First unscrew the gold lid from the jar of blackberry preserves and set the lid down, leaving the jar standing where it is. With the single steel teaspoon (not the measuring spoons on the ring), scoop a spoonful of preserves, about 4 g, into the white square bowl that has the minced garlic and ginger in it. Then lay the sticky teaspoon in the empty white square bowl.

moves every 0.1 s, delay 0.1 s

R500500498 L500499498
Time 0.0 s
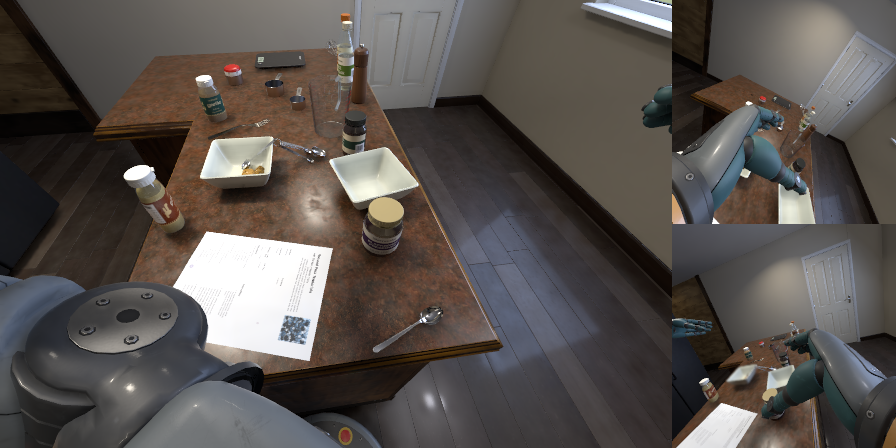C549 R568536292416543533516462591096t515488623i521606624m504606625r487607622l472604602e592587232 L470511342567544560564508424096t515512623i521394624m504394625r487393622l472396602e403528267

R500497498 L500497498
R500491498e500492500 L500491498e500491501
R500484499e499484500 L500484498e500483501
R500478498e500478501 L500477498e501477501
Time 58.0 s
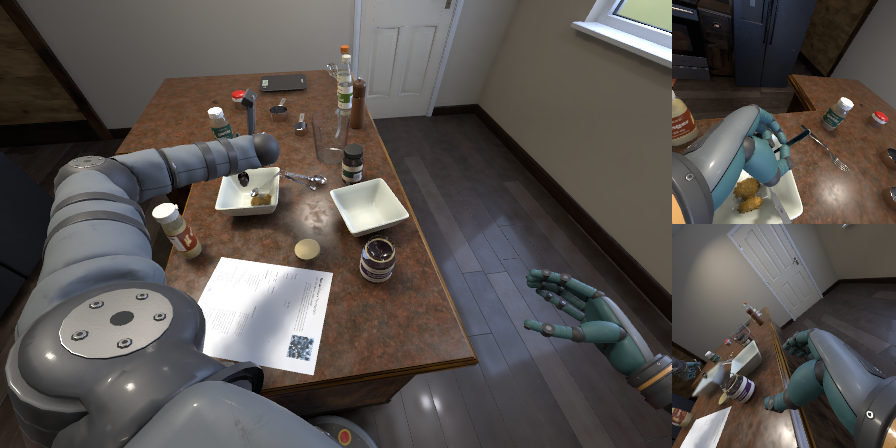C549 R584610298414526545546500589083t515498624i521596625m504596625r488597622l472597606e585604195 L436609396495561579599495510000t518463606i519447608m506456568r490459561l478460555e424563311

L499501495504501500500e497516494
L499500495506501500500e496517492
L498501494507501500500e496520490
L498501493508501499500e496525487
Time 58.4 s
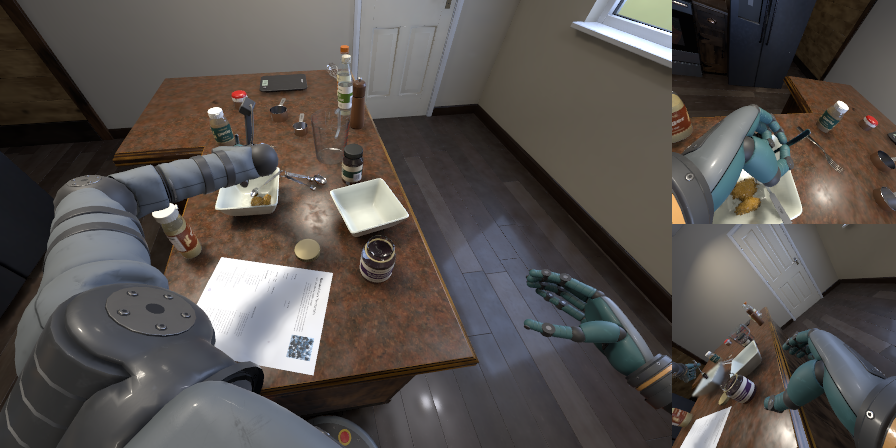C549 R584610298414526545546500589083t515498624i521596625m504596625r488597622l472597606e585604195 L436609395497555583600495508000t518463606i519447608m506456568r490459561l478460555e422569308

L498501492509502499500e496527484
L497505492509502500500e498528484
L497512493508501500500e502530484
L498516495505501500500e506529486
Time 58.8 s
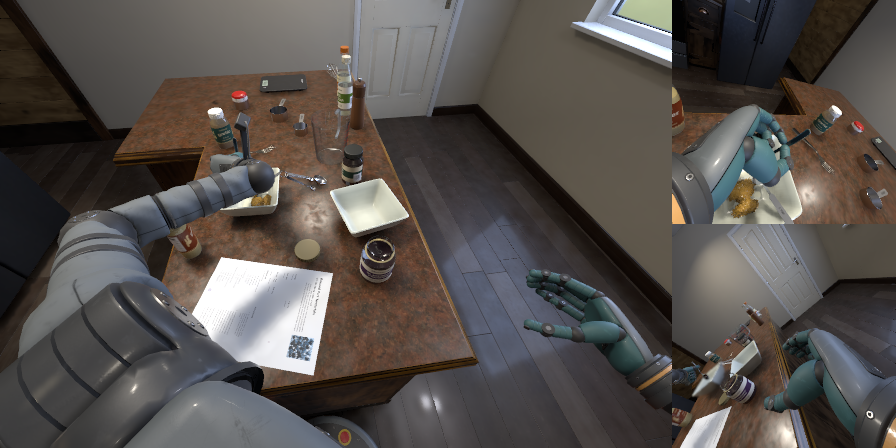C549 R584611298414526545546500589083t515498624i521596625m504596625r488597622l472597606e585604195 L435610393499544590600493504000t518463606i519447608m506456568r490459561l478460555e419580301

L499516497e508524490
L500514498501500500500e509519493
L500512498e508515495
L500509498e507511497
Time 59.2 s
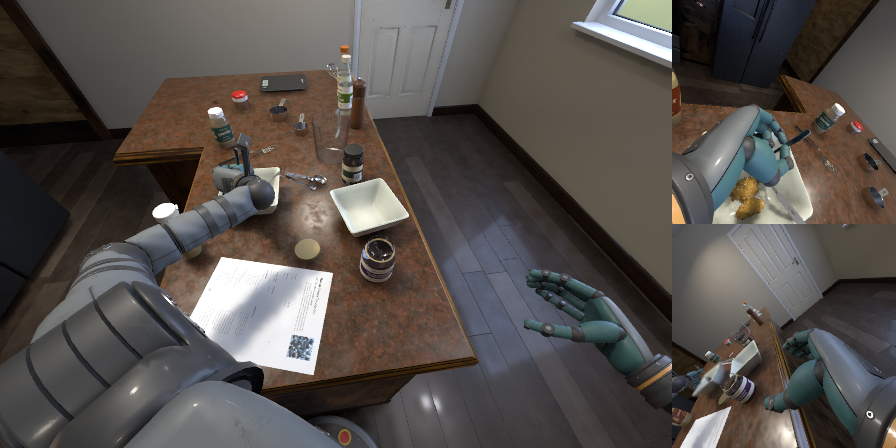C549 R584611298415526545547500589083t515498624i521596625m504596625r488597622l472597606e585604195 L435617393500540592600493503000t518463606i519447608m506456568r490459561l478460555e422590296

L500505498e506509498
L500502499e505506499
hold
hold
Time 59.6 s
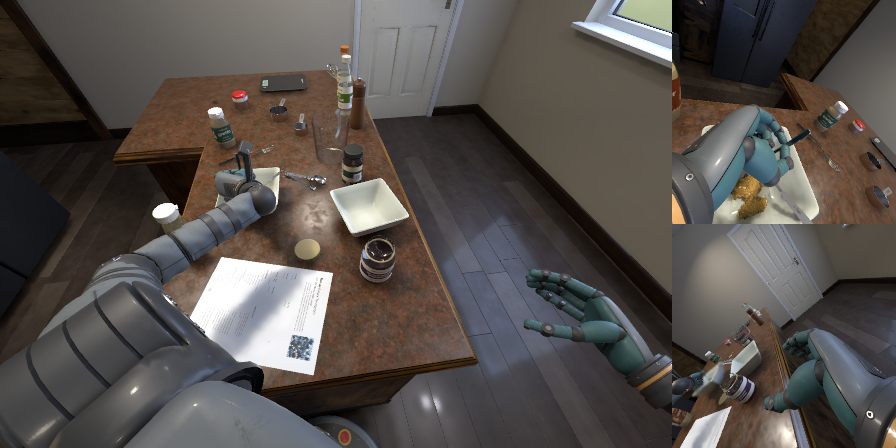C549 R584611298415526545547500589083t515498624i521596625m504596625r488597622l472597606e585604195 L434621392500540592600493503000t518463606i519447608m506456568r490459561l478460555e424594295

hold
L500497498
L500494498e502503500
L500490498e503505498
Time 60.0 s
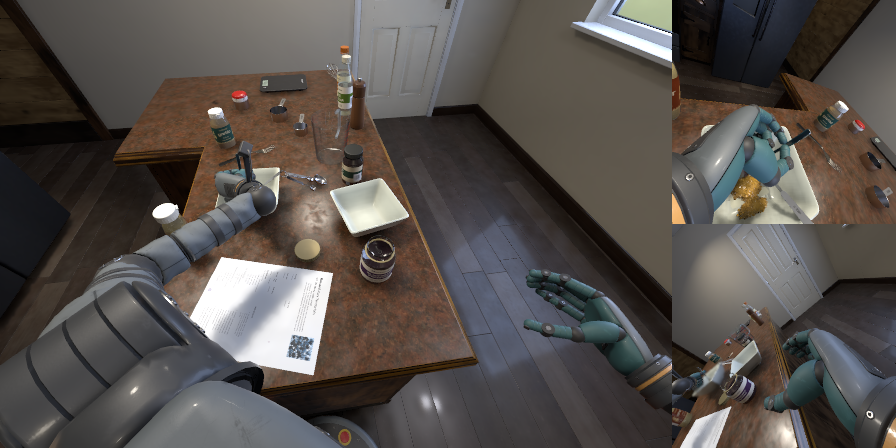C549 R584611298415526545547500589083t515498624i521596625m504596625r488597622l472597606e585604195 L434620392500540592600493503000t518463606i519447608m506456568r490459561l478460555e424594295

L500486498e504506498
L500482498e504506498
L500479498e505505499
L501478501497502501500e505503501
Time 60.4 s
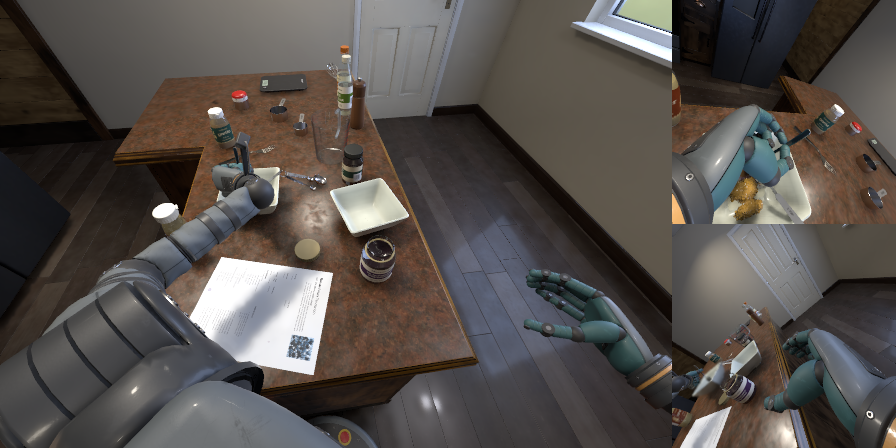C549 R584611298414526545547500589083t515498624i521596625m504596625r488597622l472597606e585604195 L434615392500540592600493503000t518463606i519447608m506456568r490459561l478460555e425596293

L503479504493505501500e502497506
L504484506490508501500
L505488507488510501500
L505492507487510501500
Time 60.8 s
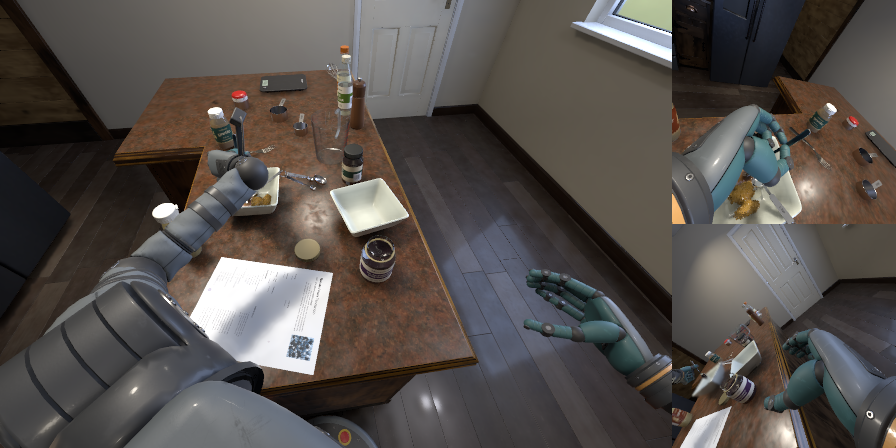C549 R584611299414526545546500589083t515498624i521596625m504596625r488597622l472597606e585604195 L436607394506549587600494497000t518463606i519447608m506456568r490459561l478460555e425594295

L506493507487510501500
L506494506487510501500
L506495506487510502500
L506495505488509502500
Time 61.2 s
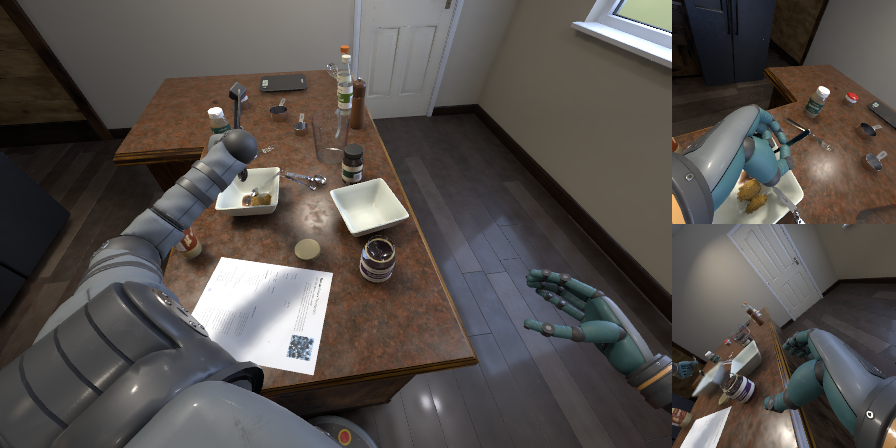C549 R584611298415526545547500589083t515498624i521596625m504596625r488597622l472597606e585604195 L439605398517565574598493483000t518463606i519447608m506456568r490459561l478460555e424588300

L505495503490507501500
L503497501494505500500
L501499499497502500500
L500499498
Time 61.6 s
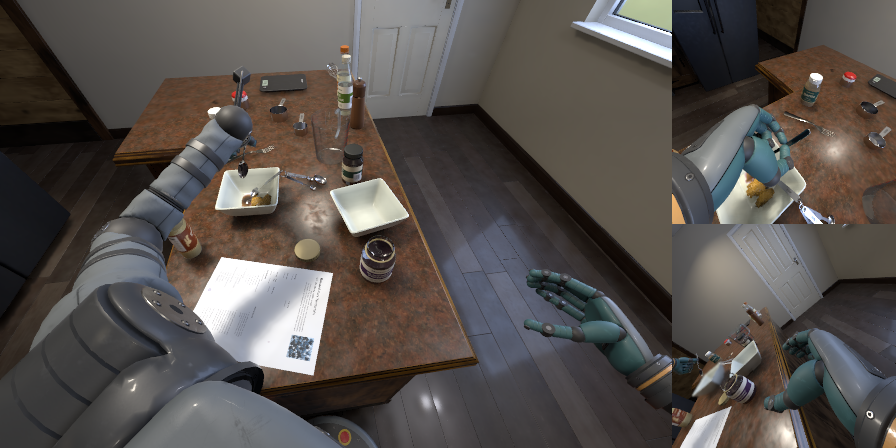C549 R584611298415526545547500589083t515498624i521596625m504596625r488597622l472597606e585604195 L441604399524576561596491473000t518463606i519447608m506456568r490459561l478460555e425584304

hold
hold
L514496496499505501500
L529492493498509502500
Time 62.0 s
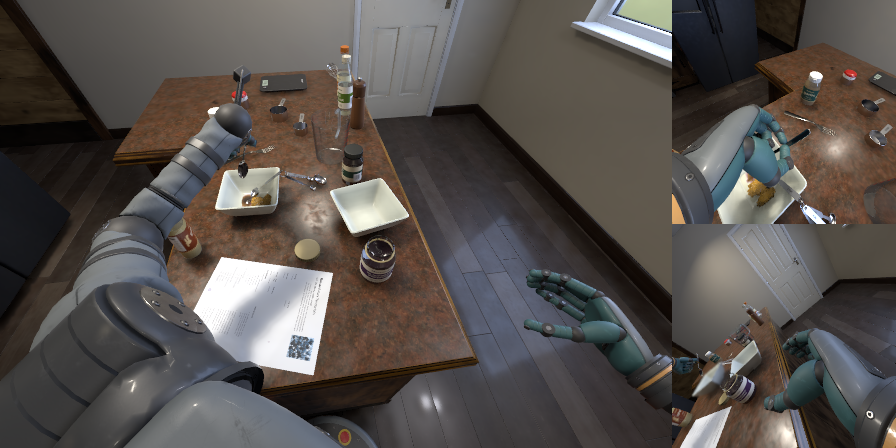C549 R584611298415526545547500589083t515498624i521596625m504596625r488597622l472597606e585604195 L441604399524576560596491473000t518463606i519447608m506456568r490459561l478460555e425583305

L541491490497513503500e509498508
L548492488496516503500e512498510
L549494487495517503500
L549498487495518504500
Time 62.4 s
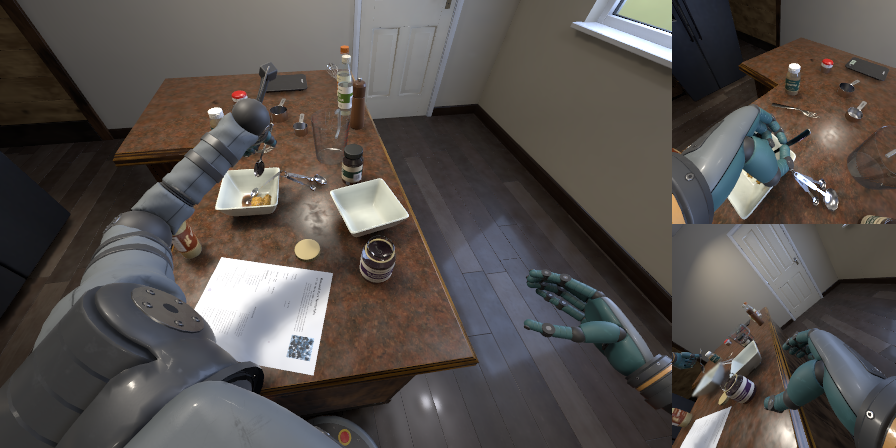C549 R584611298415526545547500589083t515498624i521596625m504596625r488597622l472597606e585604195 L458601396531580551590493456000t518463606i519447608m506456568r490459561l478460555e429583307

L548501487495518504500m500500501r500500501
L548502486495517503500
L548503485495517503500
L547503485495517503500
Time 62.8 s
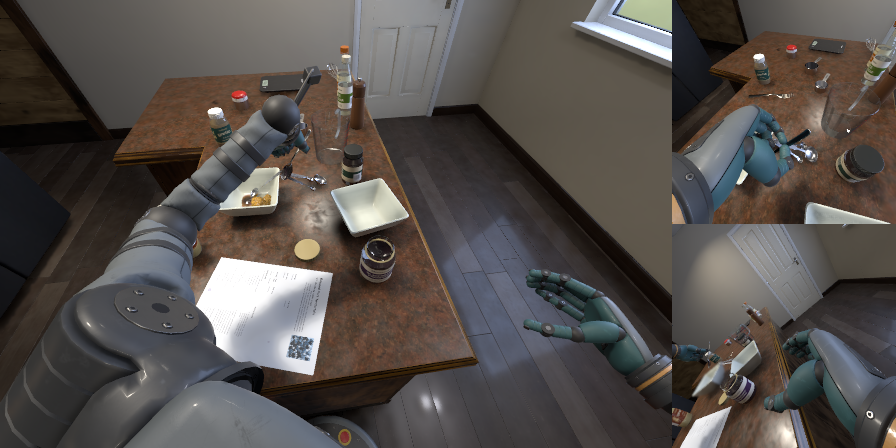C549 R584611298414526545547500589083t515498624i521596625m504596625r488597622l472597606e585604195 L480602390538586535575493435000t518463606i519447608m506456569r490459561l478460555e437585311

L546503485496517503500
L546503484496517504500
L545504483495518504500e525499508
L545504483495517503500e526498508
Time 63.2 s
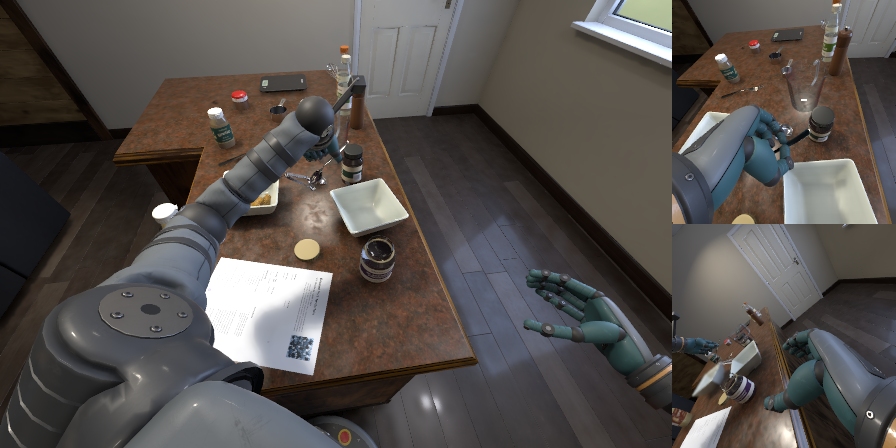C549 R584611298415526545547500589083t515498624i521596625m504596625r488597622l472597606e585604195 L501603384540590519556492418000t518463606i519447608m506456569r490459562l478460555e447587315

L544507483495516503500e528500506
L542512483496515503500e528502503
L534519486497512502500r500500499
L524525490498507501500m500500499
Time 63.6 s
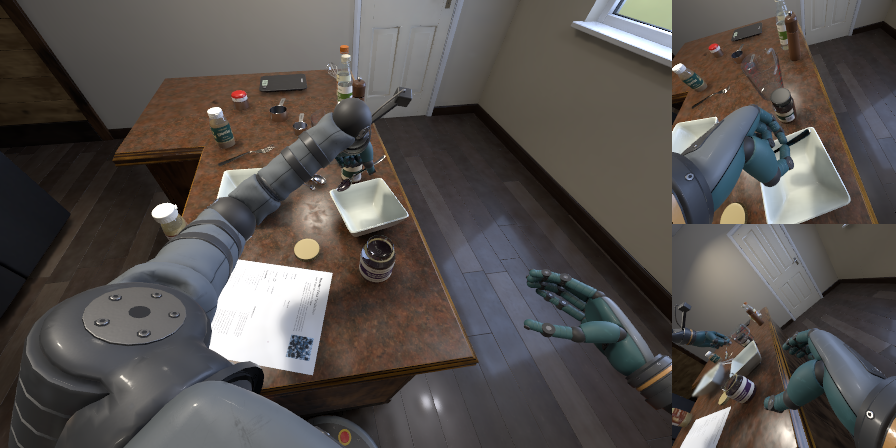C549 R584610298415526545547500589083t515498624i521596625m504596625r488597622l472597606e585604195 L520607376538593502535488407000t518463606i519447608m506456569r490459562l478460555e458586318

L516529493499503500500
L510530495500501500500
L507529497
L506526497
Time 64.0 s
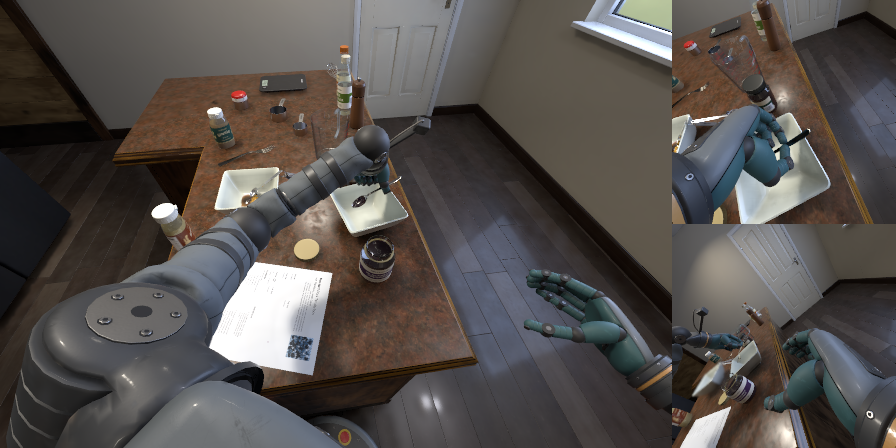C549 R584611298415526545547500589083t515498624i521596625m504596625r488597622l472597606e585604195 L528619373536593497529486405000t518463606i519447608m506456568r490459561l478460555e463591315

L503519498
L500513499
L498509499
L499506499
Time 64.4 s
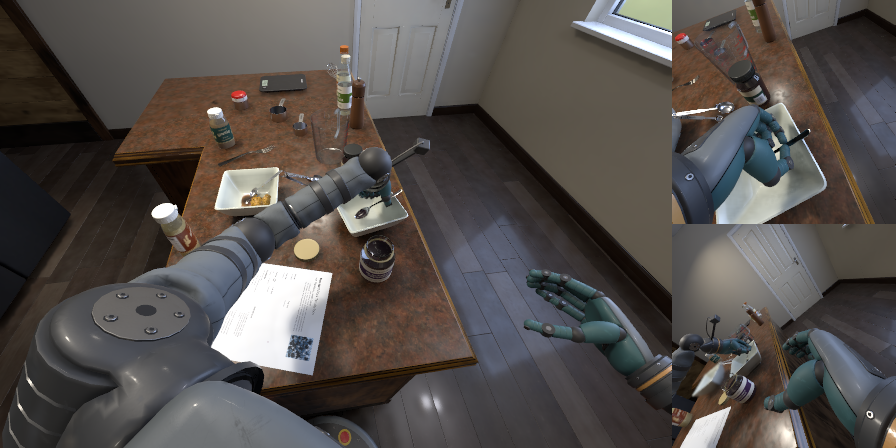C549 R583611298414526545547500589083t515498624i521596625m504596625r488597622l472597606e585604195 L530629373536593498529486405000t518463606i519447608m506456568r490459561l478460555e464594313

L499502499
L499500499
hold
hold
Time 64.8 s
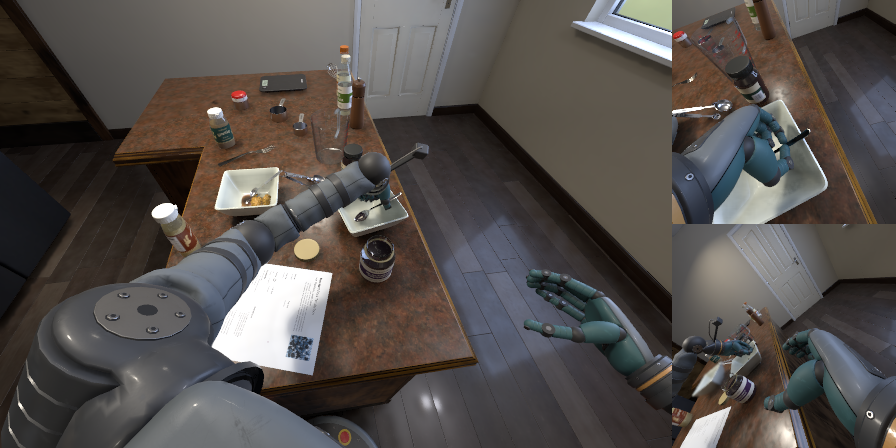C549 R584611298414526545547500589083t515498624i521596625m504596625r488597622l472597606e585604195 L530631373537593498529486405000t518463606i519447608m506456568r490459561l478460555e464595313

hold
hold
L498499500
hold
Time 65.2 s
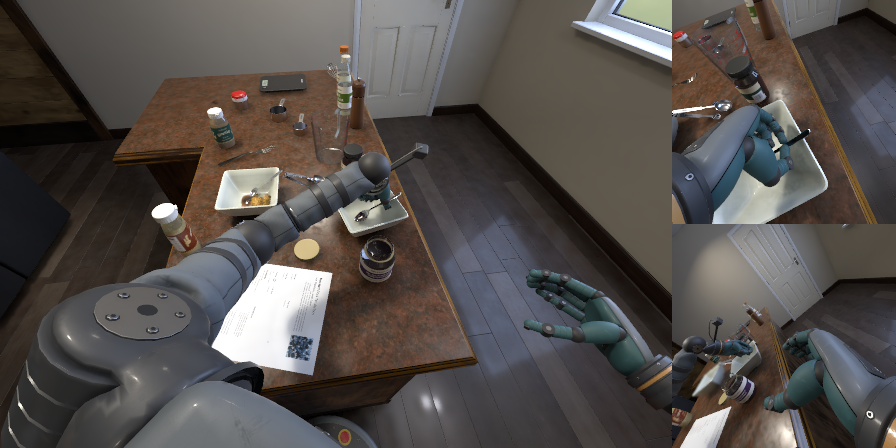C549 R584611298414526545547500589083t515498624i521596625m504596625r488597622l472597606e585604195 L530631373537593498529486405000t518463606i519447608m506456568r490459561l478460555e464595313

L498499500
hold
hold
L499500499t501496498i500503499
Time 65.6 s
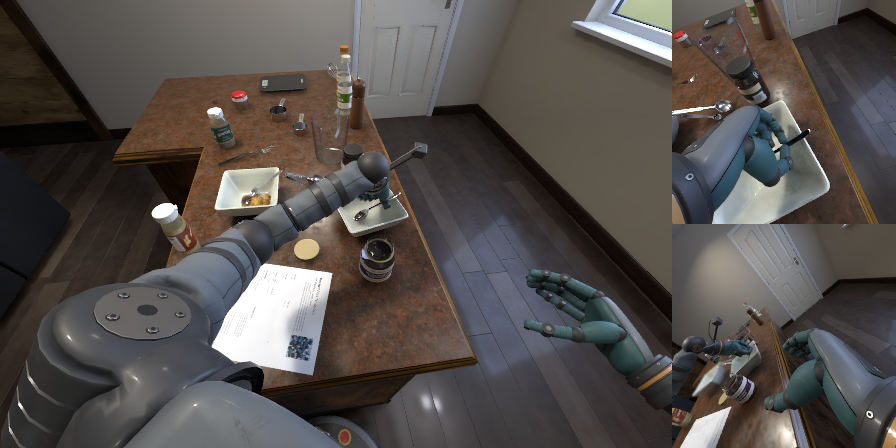C549 R584611298414526545547500589083t515498624i521596625m504596625r488597622l472597606e585604195 L530630373537593498529486405000t518463606i519447608m506456568r490459561l478460555e463594313

Lt500499499i500501499
Lt500501500i500499500
hold
Lt500502500i500498500
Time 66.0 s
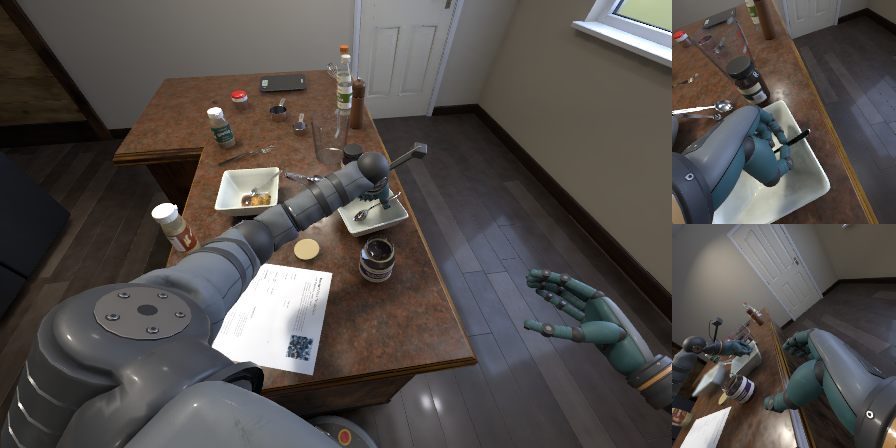C549 R584611298414526545547500589083t515498624i521596625m504596625r488597622l472597606e585604195 L530631373537593498529486405000t518464606i519447608m506456568r490459561l478460555e463594313

Lt500503500i500497500
L499498499t500507500i499491500m500500502r500500502l500500502
L498497499t500505500m500500504
L496493499t500502500i499494500m500500505
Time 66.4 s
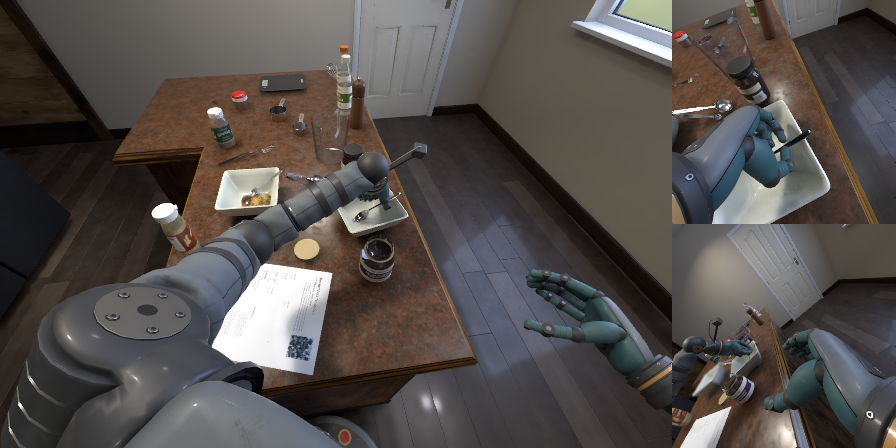C549 R584611298414526545547500589083t515498624i521596625m504596625r488597622l472597606e585604195 L530630373536593498529486405003t518467606i519442608m506456569r490459561l478460556e463594313

L495489499t500501500i499497500r500500502l500500502
L494483499
L492477499500501500500t499503500i499497500m500500501r500500502
L489468497500503500500t499508500i499493500r500500502e492487508
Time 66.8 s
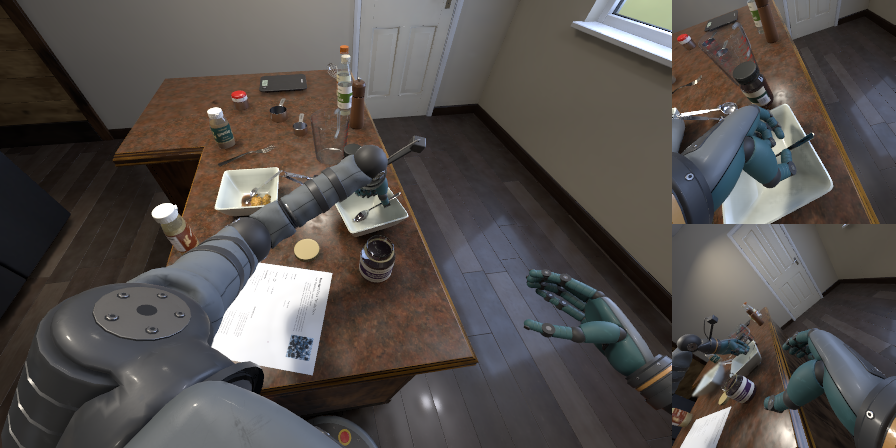C549 R584611298414526545546500589083t515498624i521596625m504596625r488597622l472597606e585604195 L528626373537593498529486405009t518470606i518436608m506456573r490459564l478460558e462593314

L487460495500504500500t499502500i499498500l501501501e490484509
L483458493500507500500t499506501i499494500e487484508
L479460490499510500500t500502500i500497499
L472465487500512500500t498508501i499492500
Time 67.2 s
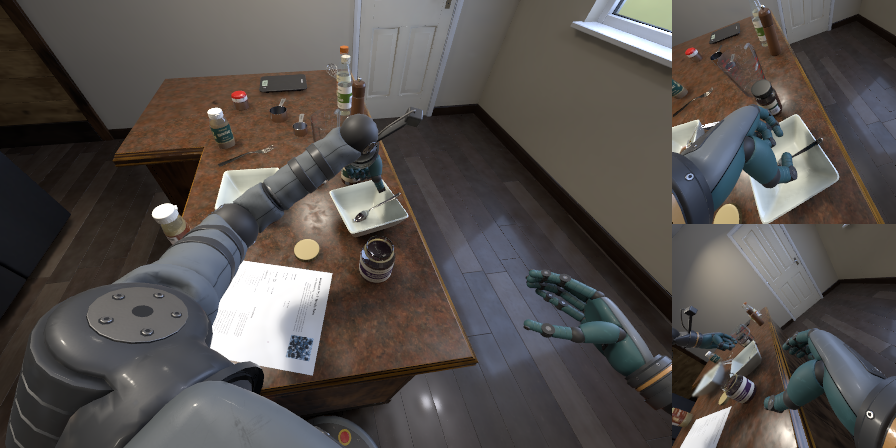C549 R584611298414526545546500589083t515498624i521596625m504596625r488597622l472597606e584604195 L523610372536593496522487403017t517475607i517431608m506456574r490459566l479461559e456588317

L467471485500514500500t500502500i500498500
L469479486499514500500t499506500i499494500
L476485489499511500500t499509507i499491508
L487492494500506500500t499513514i499486517
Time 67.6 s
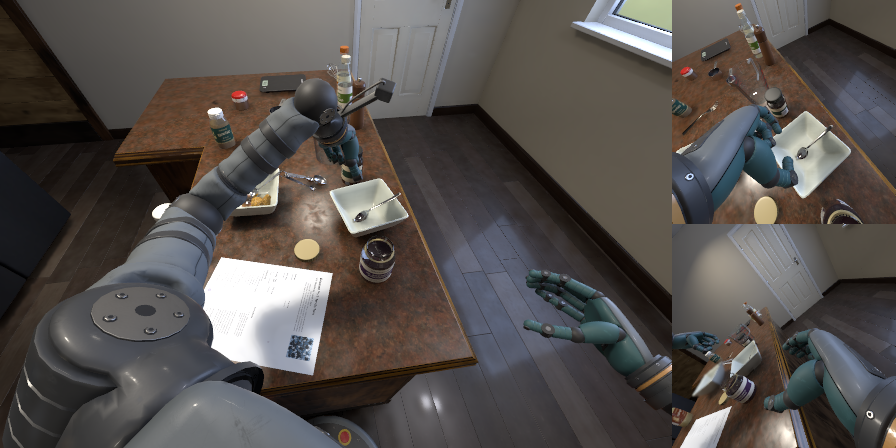C549 R584611298414526545546500589083t515498624i521596625m504596625r488597622l472597606e585604195 L510597366535593488503486401025t516481607i516425608m506456574r490459566l479461560e443582316

Lt498512515i499488515
Lt500508510
Lt503504504
Lt502501501
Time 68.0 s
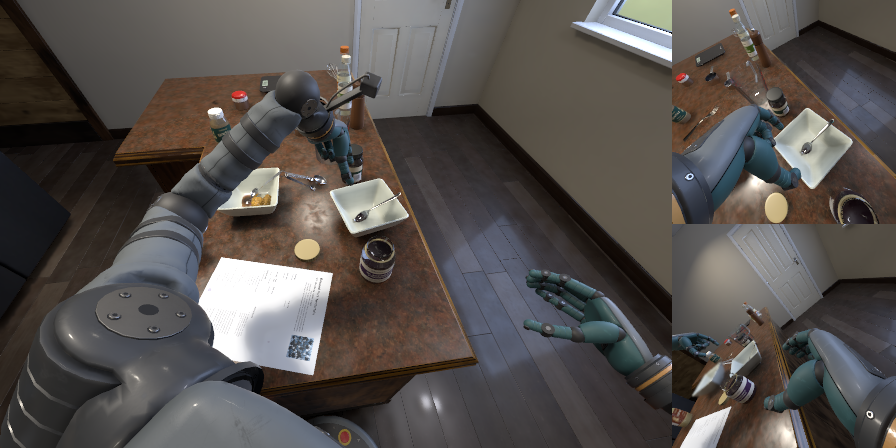C549 R584611298414526545547500589083t515498624i521596625m504596625r488597622l472597606e585604195 L507595364534593486498486401049t514496623i515409625m506456574r490459566l479461560e440581315

hold
L500500498t498500500
L500500498
hold
